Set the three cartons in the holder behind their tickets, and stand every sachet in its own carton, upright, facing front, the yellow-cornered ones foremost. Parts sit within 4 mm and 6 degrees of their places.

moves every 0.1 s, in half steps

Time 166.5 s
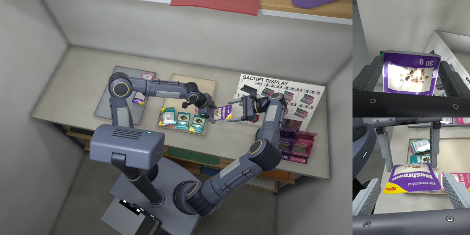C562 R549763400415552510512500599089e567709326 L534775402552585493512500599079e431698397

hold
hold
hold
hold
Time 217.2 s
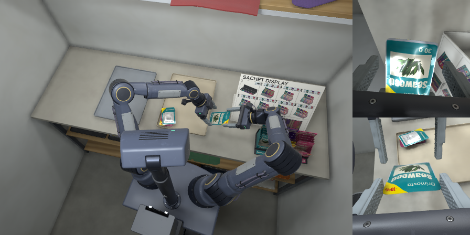C562 R549771396421555526529498596079e578695319 L531777401549586484529501596092e432702392

R571450470519480467500 L430494516481456521500
R573450468523468455500 L425518518477442525500
R573454468525460449500 L426530516477436527500
R571464470525454449500 L426536516479434527500
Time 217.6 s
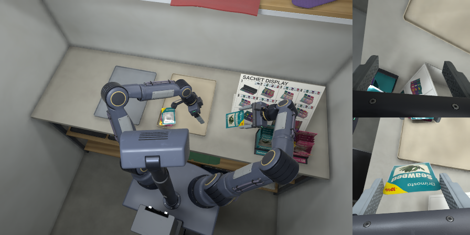C562 R565761389437575520501475597079e572691311 L515782405538592488484519597092e428696385

R569470470523450451500 L424536514481432527500
R567478470519446453500 L424536516483432528500
R567484470517444452500 L424534516485430528500
R567494472513440456500 L422534516487430526500
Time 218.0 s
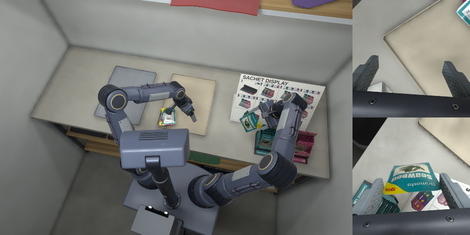C562 R580757383460591512454469583079e569690307 L499790409524597493435522572092e427693379

R567500470509438458500 L420534516491428524500
R569510470507436460500 L420534516493428524500
R567518470503436464500 L424530516495430522500
R567526470501438466500 L424528516497430522500
